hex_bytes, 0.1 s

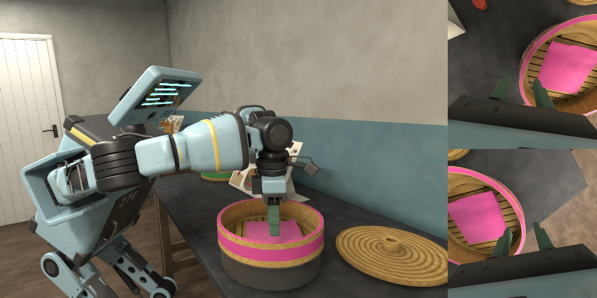R 96 286 567, 0 100 0, -9 0 -100, 45. L 117 286 846, 0 100 0, -9 0 -100, 45. Base. Camera 1267, -1 18 98, 100 6 0

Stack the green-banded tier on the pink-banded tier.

800800800800800800973800800800800800800969800800800
